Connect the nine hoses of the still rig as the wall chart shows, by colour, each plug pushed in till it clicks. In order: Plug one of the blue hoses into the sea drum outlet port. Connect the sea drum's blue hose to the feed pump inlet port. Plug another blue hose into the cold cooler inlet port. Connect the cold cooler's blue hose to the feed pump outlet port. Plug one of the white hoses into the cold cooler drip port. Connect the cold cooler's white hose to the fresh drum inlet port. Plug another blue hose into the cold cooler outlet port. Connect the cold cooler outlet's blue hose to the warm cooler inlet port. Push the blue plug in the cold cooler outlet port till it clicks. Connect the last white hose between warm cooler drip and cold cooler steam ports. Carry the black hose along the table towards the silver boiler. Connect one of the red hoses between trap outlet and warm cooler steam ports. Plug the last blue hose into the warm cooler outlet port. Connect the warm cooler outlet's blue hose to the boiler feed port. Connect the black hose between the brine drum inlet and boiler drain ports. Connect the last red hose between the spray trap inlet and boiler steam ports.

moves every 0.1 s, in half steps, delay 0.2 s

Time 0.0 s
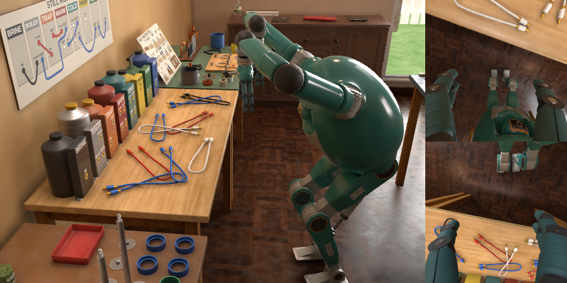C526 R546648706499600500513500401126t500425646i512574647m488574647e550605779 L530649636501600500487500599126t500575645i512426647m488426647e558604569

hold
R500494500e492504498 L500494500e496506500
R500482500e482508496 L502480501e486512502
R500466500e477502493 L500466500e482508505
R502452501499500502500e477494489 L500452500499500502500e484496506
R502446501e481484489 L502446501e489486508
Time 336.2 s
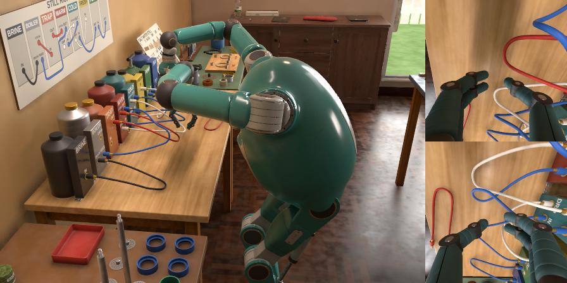C526 R453660697495600505400495495027t500477645i512521646m488522646e522601730 L471679654495600505400495501026t500522646i512479647m488479647e467617578

B496477495
B496474494
B496471493
B495469493
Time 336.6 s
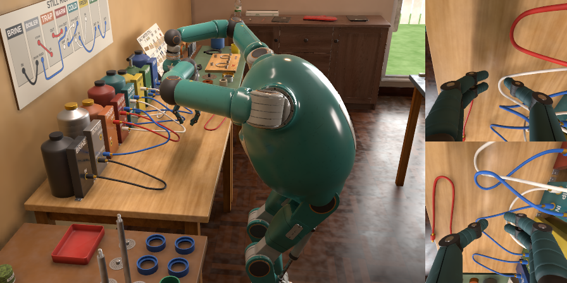C526 R457661708495600505400495497027t500477645i512521646m488522646e527601740 L474679665495600505400495503026t500522646i512479647m488479647e469617590

B495468493
L500500500 B495466492
B495464492
B494463492
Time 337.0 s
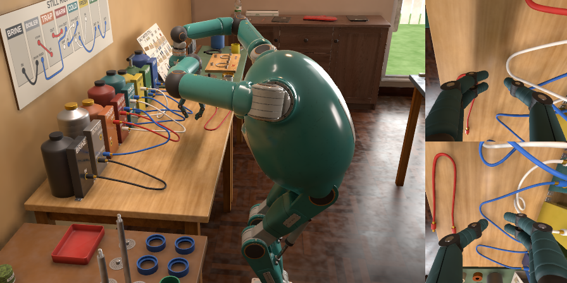C526 R462661722495600505400495499027t500477645i512521646m488522646e532601751 L478679679495600505400495504026t500522646i512479647m488479647e471617602

B494463491
B494462491
B494462491
B494462491
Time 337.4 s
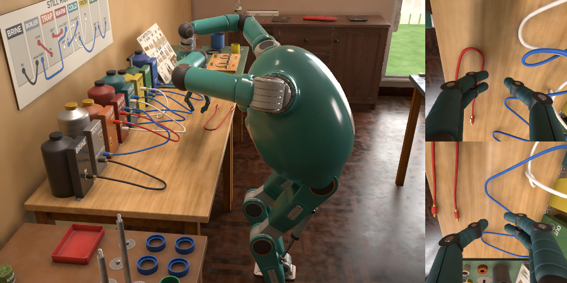C526 R470661743495600505400495502027t500477645i512521646m488522646e542601773 L485679699495600505400495508026t500522646i512479647m488479647e477617625

B494463492
B494464492
B495465492
B495467492
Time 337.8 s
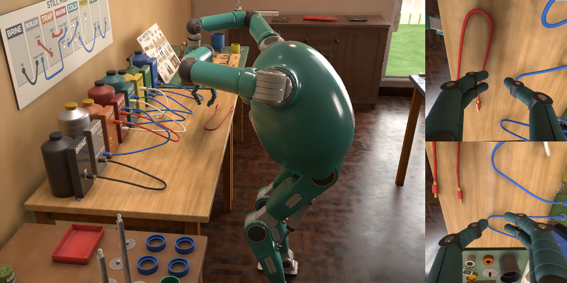C526 R478661762495600505400495505027t500477645i512521646m488522646e551601789 L492679718495600505401495510026t500522646i512479647m488479647e482617643

B495469493
B495471493
B496473494
B496476495
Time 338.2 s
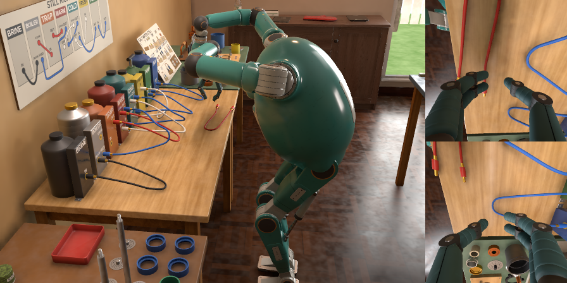C526 R486661778495600505400495507027t500477645i512521646m488522646e559601803 L498679734495600505401495512026t500522646i512479647m488479647e486617659

B497479495
B498482495
B498485496
B498488498
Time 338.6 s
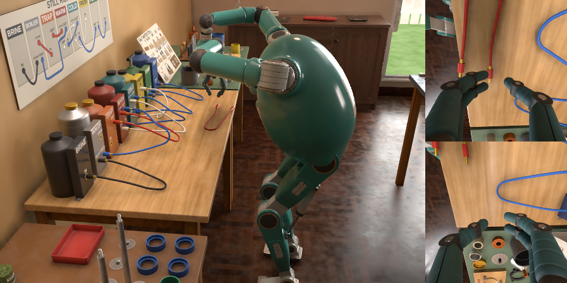C526 R491661789496600505400495509027t500477645i512521646m488522646e564601813 L503679745495600505401495514026t500522646i512479647m488479647e489617670

B498492499
B499496499
hold
hold
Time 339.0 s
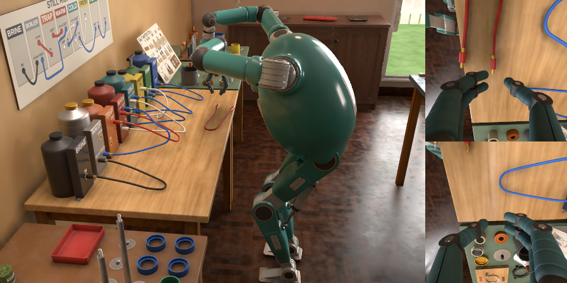C526 R494661795496600505401495509027t500477645i512521646m488522646e566601816 L505679750495600505401495515026t500522646i512479647m488479647e491617674

hold
hold
L501510494
L501522485
